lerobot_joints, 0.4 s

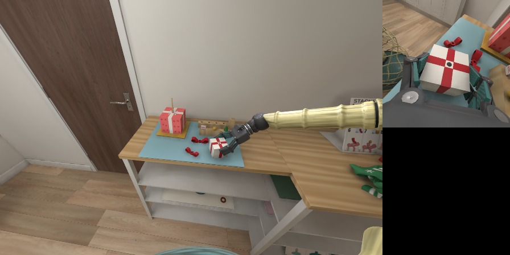R joints 140 60 23 116 -11 -44 85, 625 -235 62, 0 81 -58, 100 1 1, 80. Torso joints 579. Camera 137 -13 544, 81 -11 -58, -13 -99 0
{"j1.pos": 139.9, "j2.pos": 60.3, "j3.pos": 23.4, "j4.pos": 116.3, "j5.pos": -11.3, "j6.pos": -43.7, "j7.pos": 85.5, "grip.pos": 71, "t1.pos": 578.9}

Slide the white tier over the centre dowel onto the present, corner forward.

{"j1.pos": 140.5, "j2.pos": 60.1, "j3.pos": 23.2, "j4.pos": 116.3, "j5.pos": -11.2, "j6.pos": -43.8, "j7.pos": 85.8, "grip.pos": 64, "t1.pos": 578.8}
